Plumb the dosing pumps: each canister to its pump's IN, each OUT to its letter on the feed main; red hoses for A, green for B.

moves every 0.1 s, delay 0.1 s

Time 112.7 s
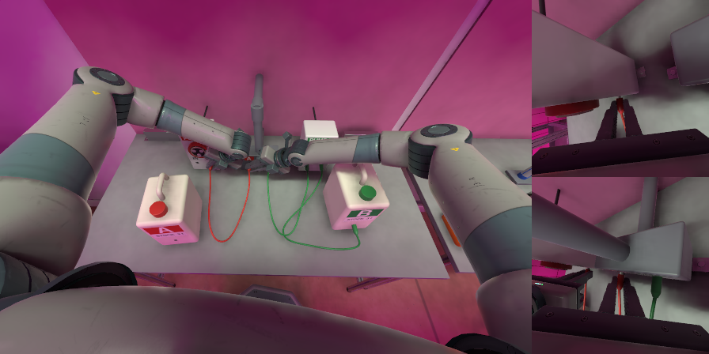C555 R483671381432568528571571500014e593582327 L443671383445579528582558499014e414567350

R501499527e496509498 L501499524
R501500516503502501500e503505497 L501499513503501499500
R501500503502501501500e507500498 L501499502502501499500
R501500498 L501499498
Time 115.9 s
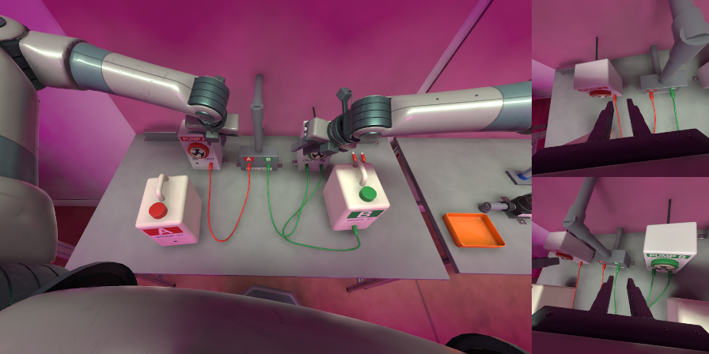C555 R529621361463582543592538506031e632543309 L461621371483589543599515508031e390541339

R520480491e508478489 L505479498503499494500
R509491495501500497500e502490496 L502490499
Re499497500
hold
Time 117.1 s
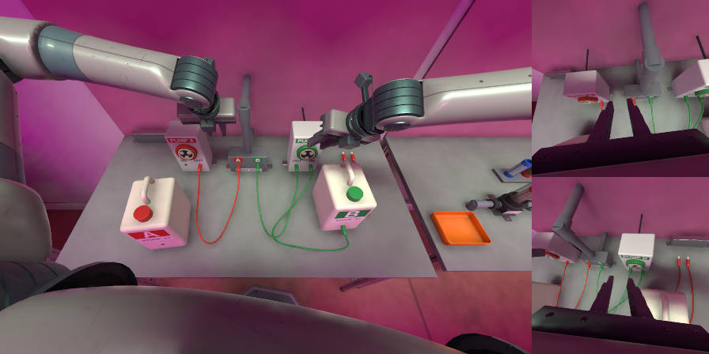C555 R539612359471584546596529507031e639534304 L464612371491588547599505510031e389537337

B519441480
B519440480
B519441481
B518444481
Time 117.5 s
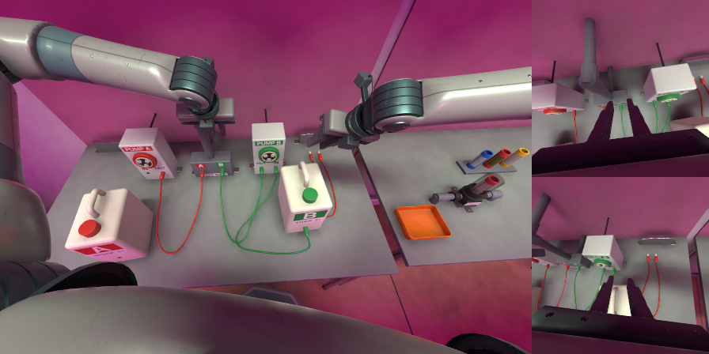C555 R537612358471584546595529507031e636534304 L463612370491588547599505510031e386537336

B517450483
R499499499 B514459486
B510469489
B506480492
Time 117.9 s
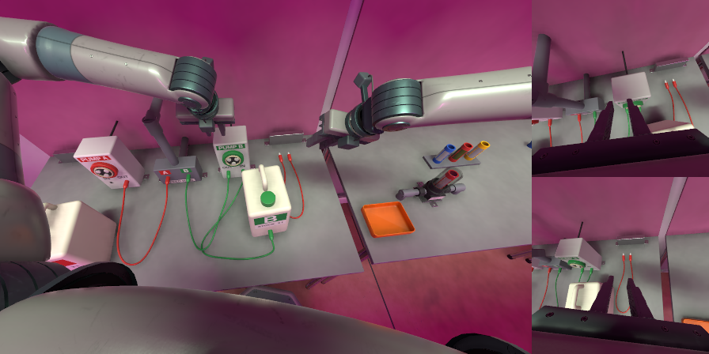C555 R537612358470584546595530507031e634534304 L462612370490588547599506510031e384537336

B503491497
hold
hold
hold
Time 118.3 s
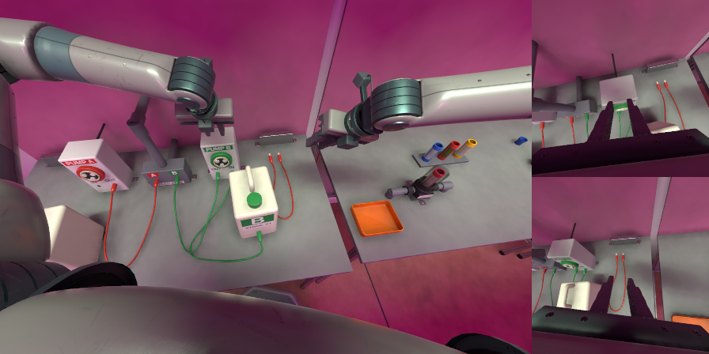C555 R537612358471584546595530507031e635534304 L462612370490588547599506510031e385537336

hold
hold
hold
hold
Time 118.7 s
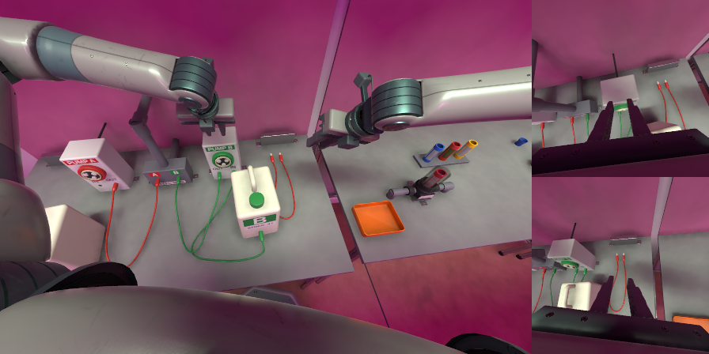C555 R538612358471584546595529507031e636534304 L463612371491588547599505510031e386537336

hold
R495509508500499498539 L510503507498499498500
R491520517499498496500 L522507517497498496500
R487533529498497494500 L535513527495498493500
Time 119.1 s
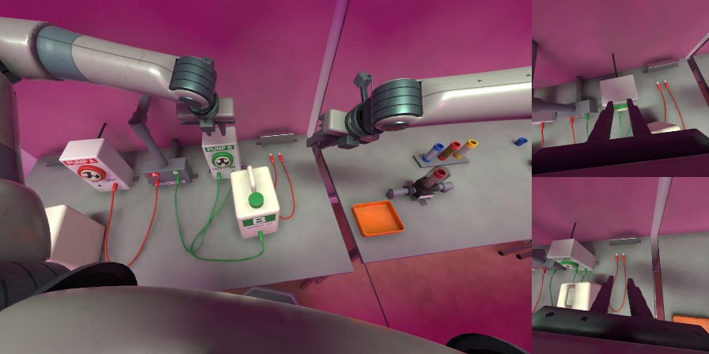C555 R537613359471584546595529507043e636534305 L464612371491588547599505510031e387537337

R484540536498497492500e463515533 L542517534494497491500
R482544539498497492500e458518534 L544521536493497491500
R481545538498497492500e454519533 L543523536493497490500
R481544538498497492500e452521531 L540528534494498490500
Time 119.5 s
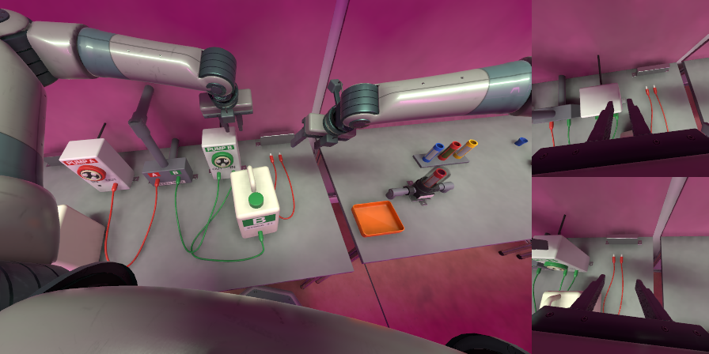C555 R532626371477588542597521510070e623539315 L477618382497592540599497514031e396541342

R482544537499497492500e452525528 L536532534494498490500
R482544538499497492500e450526526 L531537533494499490500
R482546538499497492500 L527540532495499490500
R482545537499497492500 L524541530495499490500
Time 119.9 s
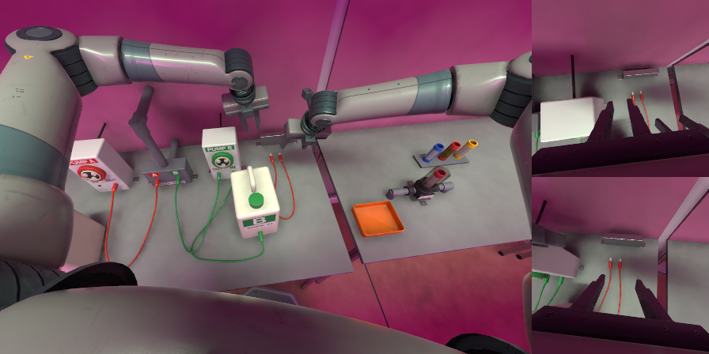C555 R525643385484591539598511513070e606547325 L490630395507595531598487517031e406550347

R484544534499497492500 L522539527496499491500
R487540529499498494500 L518533521497499493500
R490535522500499495500e462528507 L514525514498500494500
R494528513e473523504 L509515507e511512502
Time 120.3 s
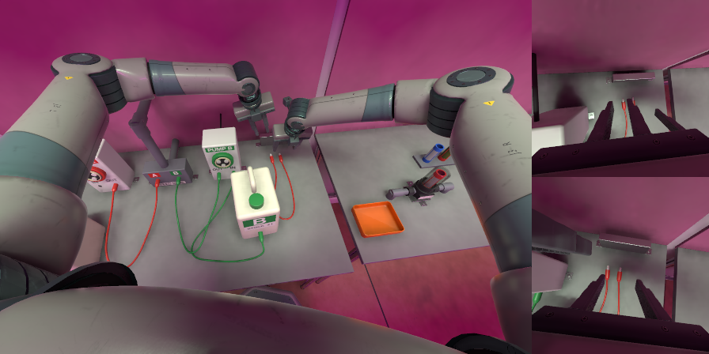C555 R519660397492593536599502517070e589558331 L498644405517595525595478520031e414561348

R497521505e483519502
R500513501e492513500
R501507499500500500500
hold
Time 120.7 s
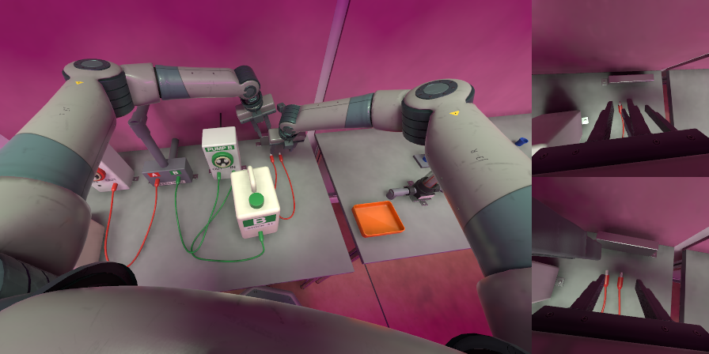C555 R517668401494593537599500517070e582564332 L500648407520595524595475520031e415563349

hold
hold
hold
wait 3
R502498499 L501499498
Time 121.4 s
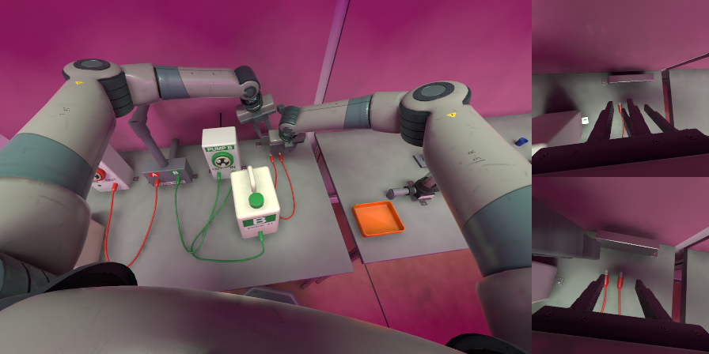C555 R517668401494593536599500517070e582564332 L500648407520595525595475520031e415563349

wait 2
R500499498
hold
L501498499
R501506498501500500461
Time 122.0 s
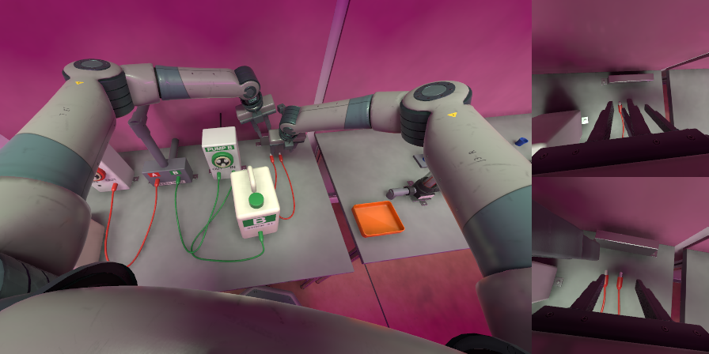C555 R518668401494593536599500517070e582564332 L500648407520595525595475520031e415563349

R502518498502499501500
R502528497
R502530498
R501525498
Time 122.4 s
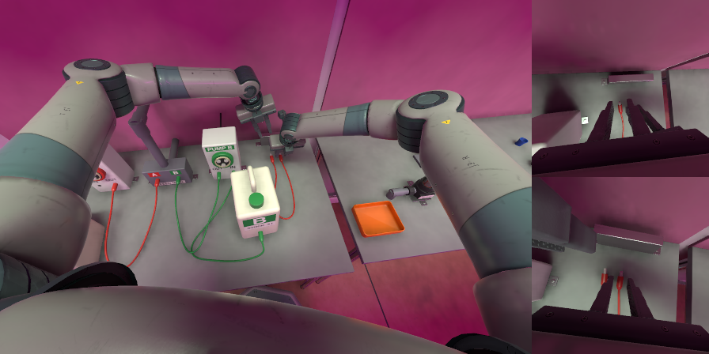C555 R518675401493592538598500518031e582568331 L501648407520595525595475520031e415563349

R500517498
R501508499e493507500
hold
R501501499501500500469
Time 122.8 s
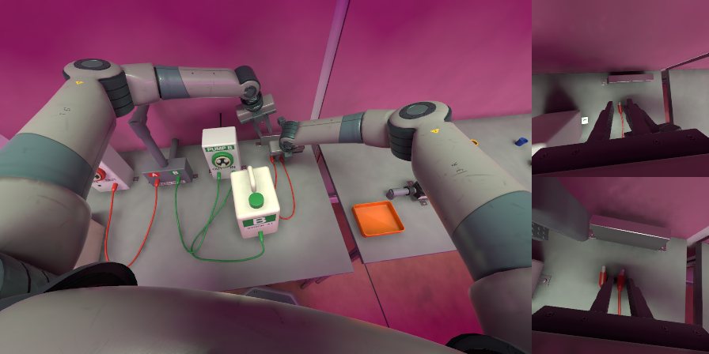C555 R518681401493592538598500518031e580574330 L501648407520595525595475520031e415563349

hold
R500501498500500500500 L501500499
hold
R499501498
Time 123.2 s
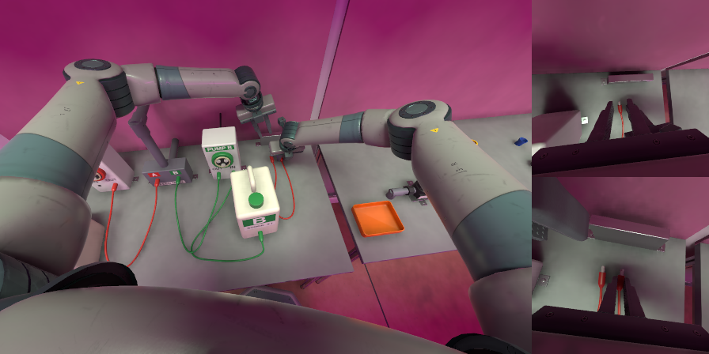C555 R518681401493592538598500518014e580573331 L500648407520595525595475520031e415563349

hold
hold
R501488498500500502500 L501500498501499501539
R504477497501499505500 L502502497502499502500
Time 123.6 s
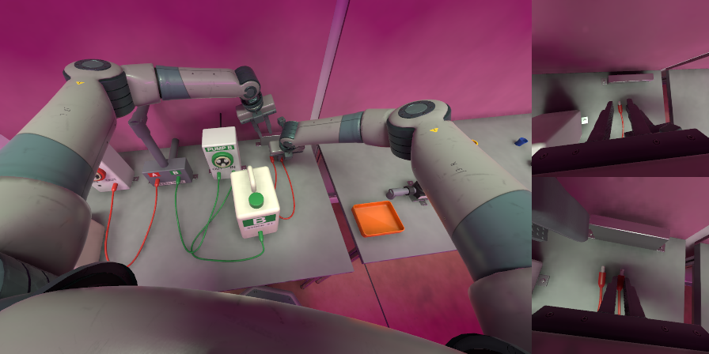C555 R518681401493592538598500518014e580573331 L501648407520595525595475520031e415563349

R512472498502499511500 L505508493503499506500
R520476495503498517500 L509512490505498509500
R525484494504498521500e560503480 L511516488507498512500
R526490494504498523500e558509476 L511519487508498512500
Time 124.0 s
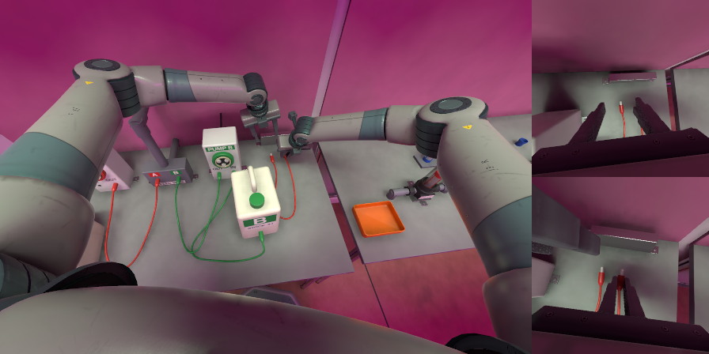C555 R523673400480589540597513519014e592570328 L503651405512595529596481521070e419563350

R523495495504499523500e549515475 L511521487508498512500
R522498495503499522500e542516475 L510522488507498512500
R519500496503500520500e532514479 L509522489506499511500
R516500497503500517500 L507522491506499509500
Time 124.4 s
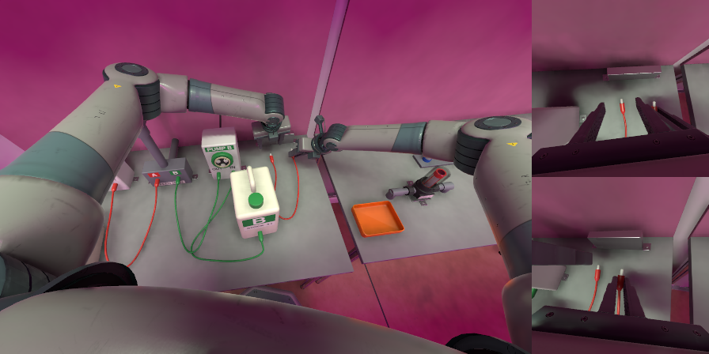C555 R530672399456579543590538522014e611574320 L506659401498593538597494522070e430566351

R510500498502501511500 L504522493504499506500
R505499498 L502520496
L500513498
L499507499
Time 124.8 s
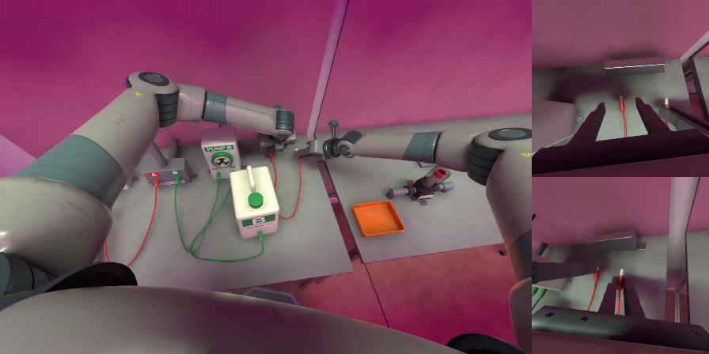C555 R534672399446572545584549522014e617576315 L507667400490591541597500522070e437571351

hold
hold
hold
hold
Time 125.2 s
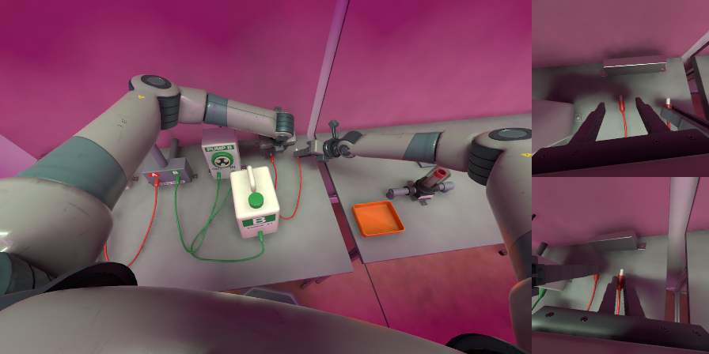C555 R534672399447572545584549522014e618576315 L508668399491591541597500522070e438572351

hold
R498499497 L499499499
R497499497 L498499499
hold
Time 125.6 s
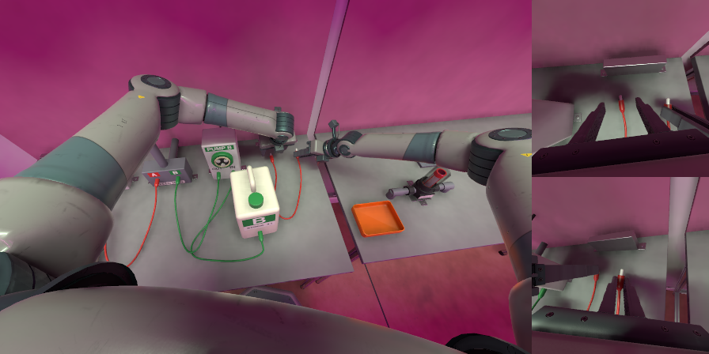C555 R534672399447572545584549522014e618576315 L507668399491591541597500522070e438572351

hold
hold
L500511500502501501461e509507499
L500523500504501501500e511515497
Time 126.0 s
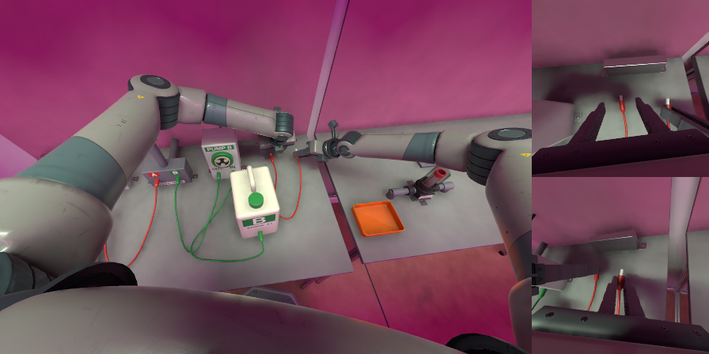C555 R534672399447572544584549522014e618577315 L507668400491591541597500522070e438572351

L501531499e512521495
L500529499e510521495
L499521499501500500500
L499513499
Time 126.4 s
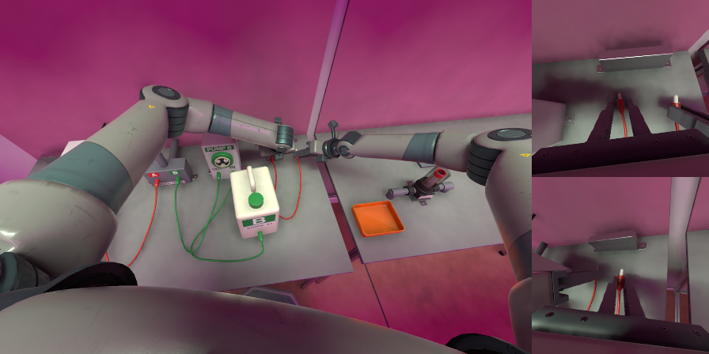C555 R534672399447572544584549522014e618577315 L507679400490589544598500522031e441578350

hold
hold
L499501499
R498499498 L499501499500500500469
hold
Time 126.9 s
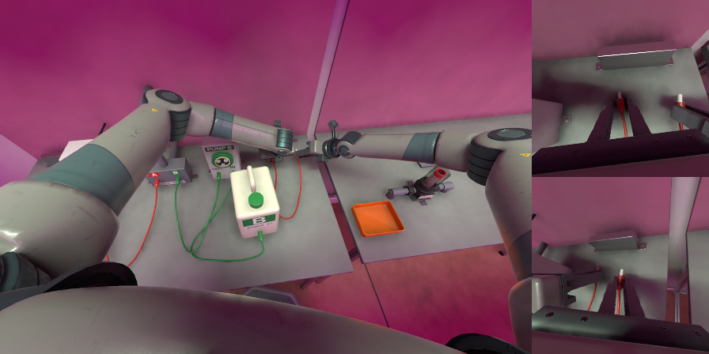C555 R534672399447572545584549522014e618577315 L508681400490589545598500522031e442580350

hold
hold
hold
hold
hold
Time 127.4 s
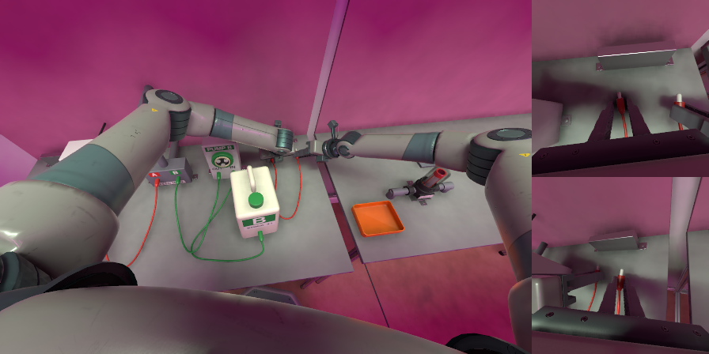C555 R534672399447572545584549522014e618577315 L508681400490589545598500522017e442580350

hold
hold
hold
R501495496 L500486499
R503490494 L500470498
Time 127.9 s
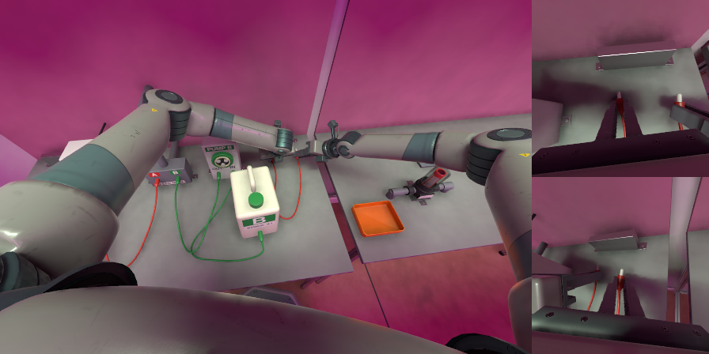C555 R534672399447572544584549522014e618577315 L507681400490589545598500522014e442580350

R509477487500502498500 L501450495500501500500e490470507
R515464480500503497500 L500440489500502500500e488462508
R521452474499504496500 L499435486500503500500e485459507
R524447471499505496500 L497437483500504499500e482461505
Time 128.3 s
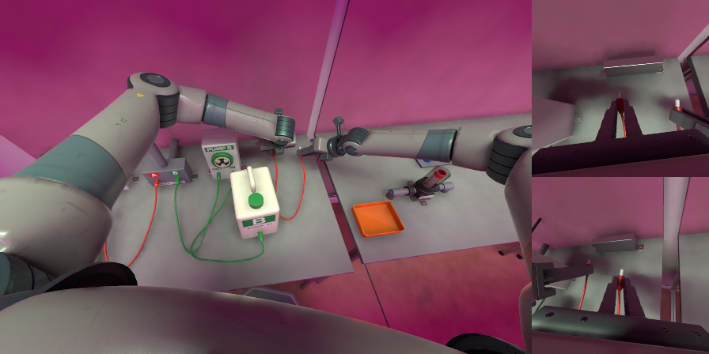C555 R538664394450573546586547520014e623572312 L508664397491589545598500520014e438571351

R524444471499505496500 L496439483500505499500e481463503
R524445471499505496500 L495441483500505499500e480465501
R524445471499504496500 L494442483500505499500e482464500
R524445471498504496500 L493443483501505499500
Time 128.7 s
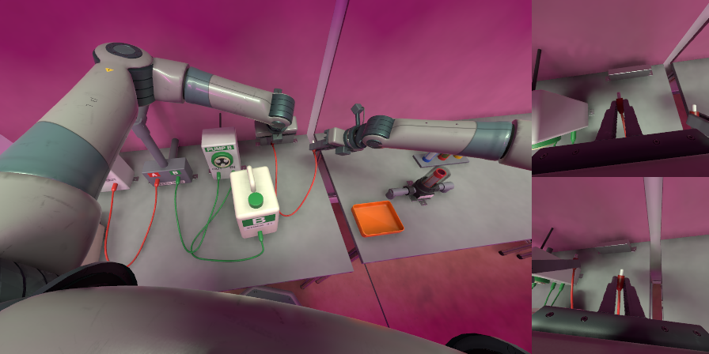C555 R547644385456576549589543513014e637563304 L507643392495589546599498514014e430558353

R525445471498504496500 L492444482501505499500
R525444471498505496500 L492444481500505499500
R525444470498505495500e520461474 L491445481500505499500e481465494
R524444470498505495500e517461474 L489445480500505499500
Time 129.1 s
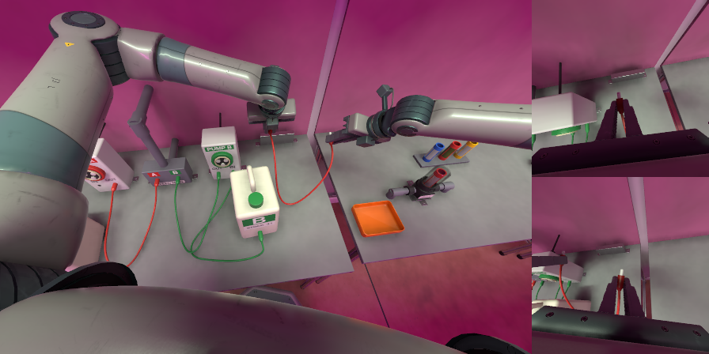C555 R557624376463578550592539507014e646550294 L504622386500588547600497507014e423545352

R524444470498504496500e514461473 L487445478500505499500
R523445470498505496500 L484446477500505499500
R523445470498505496500 L481447476500506500500
R522445470497505496500 L480447475500507500500
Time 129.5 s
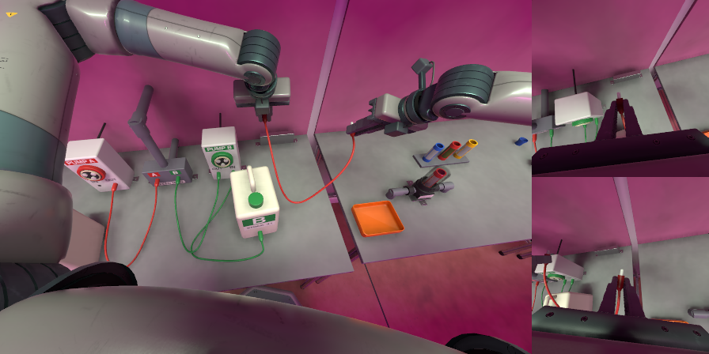C555 R566605366470581551594534501014e653537283 L500603379504588548600495501014e414532348

R522444470497505496500 L479447474500507499500
R522445471497505495500e507471473 L479449474500506499500e470472481
R520450473497505496500e505474476 L480454477500505499500e473475481
R516459477497504496500e503479481 L483462480500505500500e479480484
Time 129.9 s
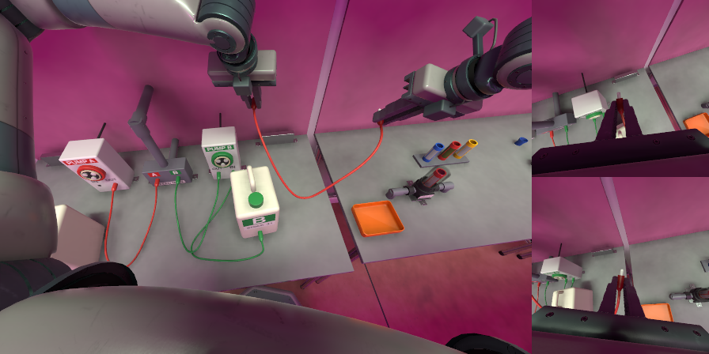C555 R575585356478583551596529494014e657527272 L493585370509587548600494493014e403522342

R509474485e501488490 L489476487e487489490
Re500494497 Le494495496
hold
R500500500
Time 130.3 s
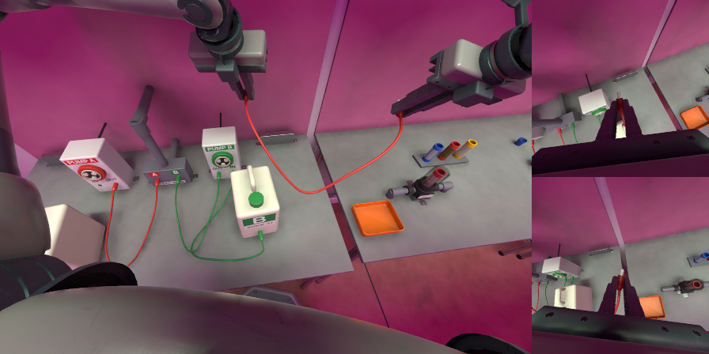C555 R578577352482585550596526490014e659522267 L490577366511587547599494489014e398516338

hold
hold
hold
hold
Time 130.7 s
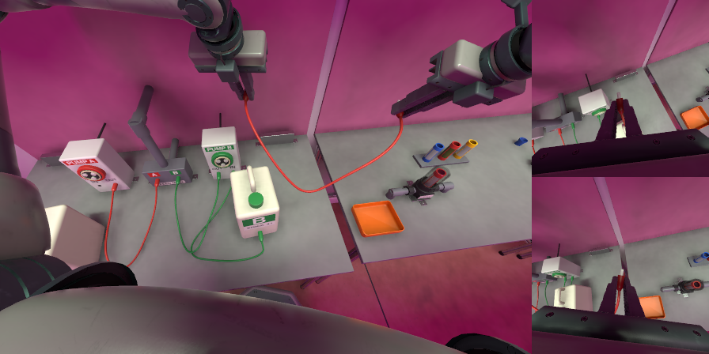C555 R578577351482585550596526490014e658522266 L490577366510588547599494489014e398516338

L498499498
hold
hold
L499499499
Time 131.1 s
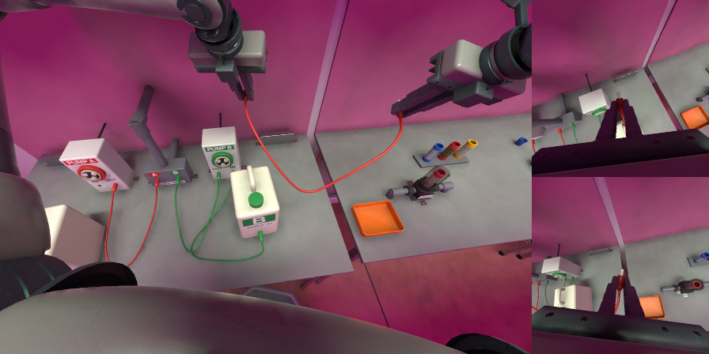C555 R578577352482585550596526490014e658522267 L489577366510588547599494489014e398516338

hold
hold
B500501501
B497505505
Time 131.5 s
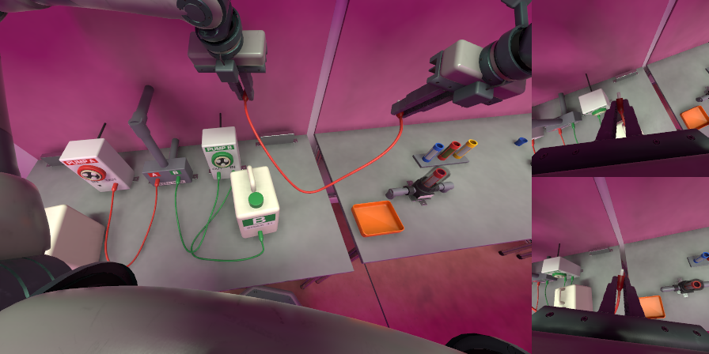C555 R578577351482585550596526490014e658522267 L489577366510588547599494489014e398516338

B493513512
L496499498500500499500 B489522519
B486531526
B482538533
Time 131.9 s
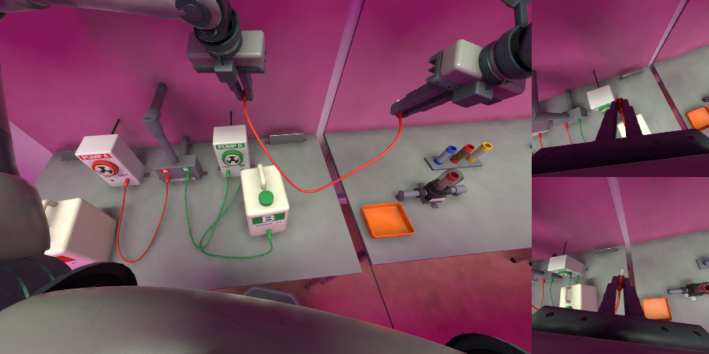C555 R577577351481585550596527491014e658522265 L488577365510588547599495489014e398516339

B478544540
B474550545
B472554548
L500498497 B470557551
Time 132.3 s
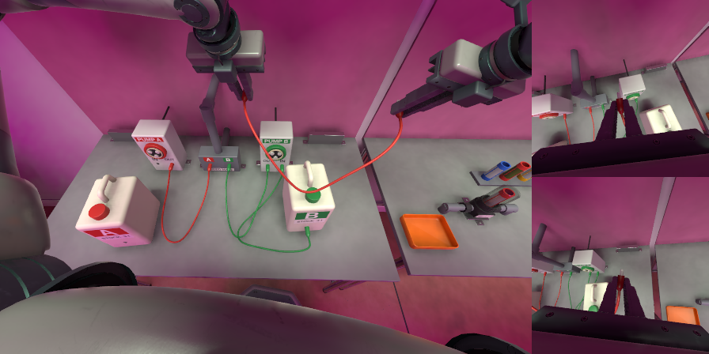C555 R578577351482585550596526491014e662522264 L489577365511588547599494489014e402516339

B469559554
B468560556
B468560555
B469560554
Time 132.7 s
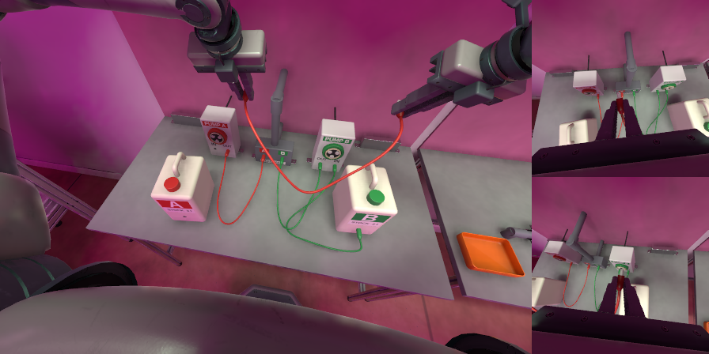C555 R578577351482585550596526490014e663522264 L489577365511588547599494489014e404516340

B470558552
B472554549
B474549545
B478544540
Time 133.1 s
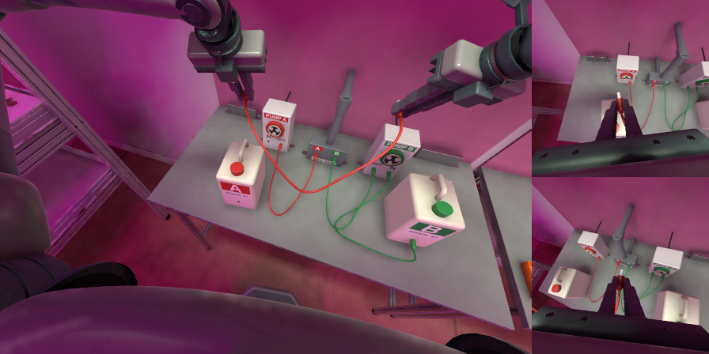C555 R578577351482585550596526490014e663522264 L490577366511588547599493489014e403516340

B481537534
B485530527
B489523521
B493515513
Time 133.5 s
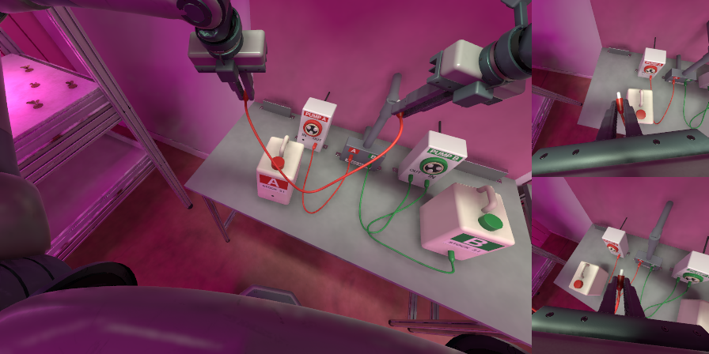C555 R579577352482585550596526490014e662522266 L490577366511587547599493489014e401517339

B497506506
hold
hold
hold
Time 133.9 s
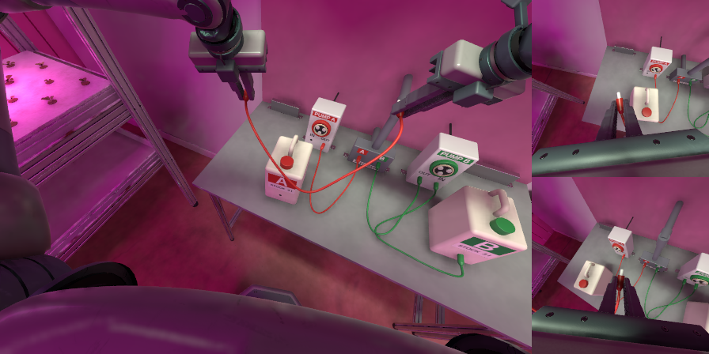C555 R579577352482585550596526490014e659522267 L490577366511588547599493489014e398517338

hold
hold
hold
hold
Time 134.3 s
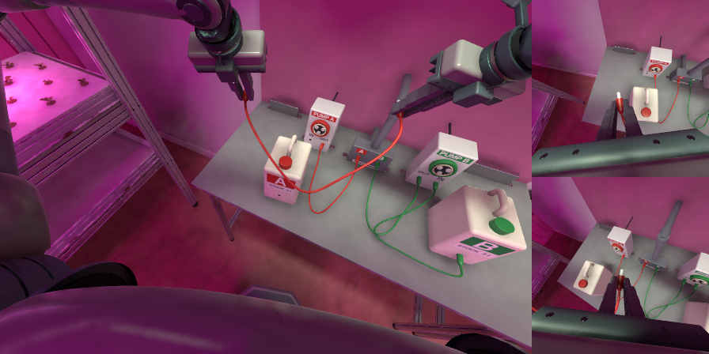C555 R578577351482585550596526490014e659522267 L489577366511588547599494489014e398516338

hold
hold
hold
hold
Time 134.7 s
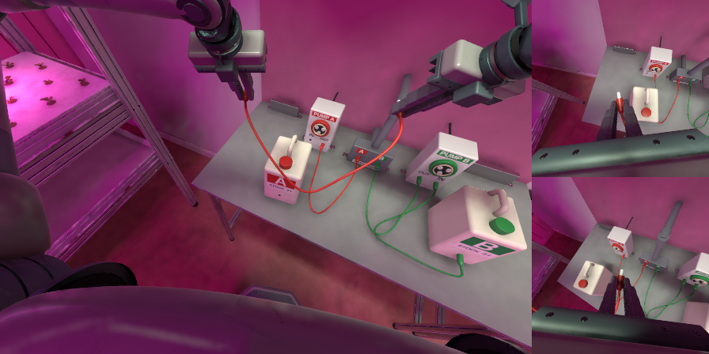C555 R578577352482585550596526490014e658522267 L489577366511588547599494489014e397516338

R495511506499502499500 L508509492500502502500
R491524514498504498500 L518520485499504504500
R487539523497505497500 L530533478498506506500
R485547529497506497500 L537541476497507507500
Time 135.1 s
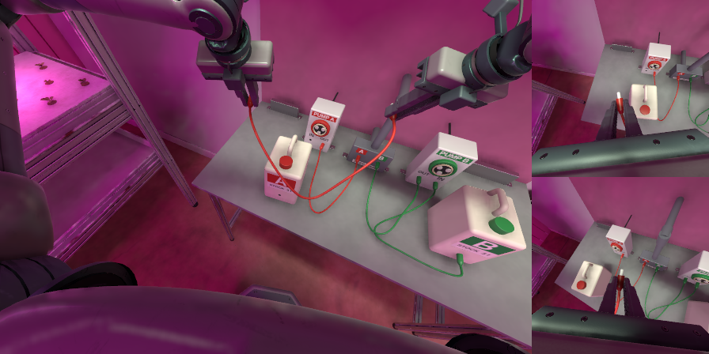C555 R577582355484586549596525487014e657522271 L494581363509588546599497486014e402517340

R484552531496506497500e474510550 L541544472498508507500
R483553531497507497500 L541545470498507507500
R483552530497506497500 L540544469498507507500e566518517
R483552530497506498500 L540544470498506506500e565522514
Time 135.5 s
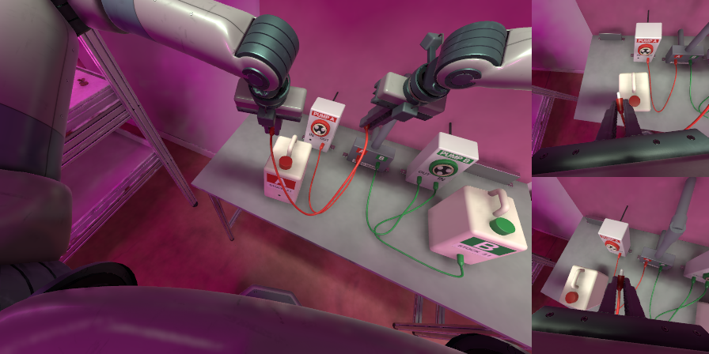C555 R571601366491589545596520479014e648525287 L508597353505590543597505478014e422521348

R483553531497505498500 L540545470499506505500e565524510
R483554532498505499500 L540546471499505503500
R482555533498504500500 L539547471499505502500
R482554533499503501500e468535534 L538547472498504501500
